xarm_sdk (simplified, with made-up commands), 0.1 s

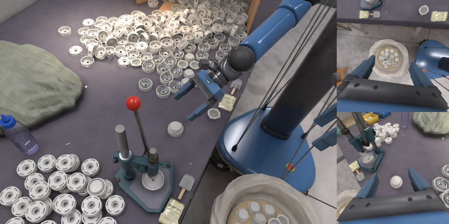R 473 -375 132, 68 -42 -60, -53 -85 0, 82. L 428 -14 236, 26 -27 -93, -96 -2 -26, 94. Camera 919 -202 755, -52 -27 -81, -52 86 5
right.set_servo_cartesian([473.0, -374.8, 132.4, -179.6, -53.0, -32.3])
right.set_gripper_position(741)
left.set_servo_cartesian([427.5, -14.0, 235.7, -164.0, -15.7, -93.2])
left.set_gripper_position(850)

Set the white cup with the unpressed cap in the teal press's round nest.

right.set_servo_cartesian([473.1, -374.8, 118.2, -179.7, -53.0, -32.3])
left.set_servo_cartesian([427.6, -14.0, 222.0, -164.0, -15.7, -93.2])
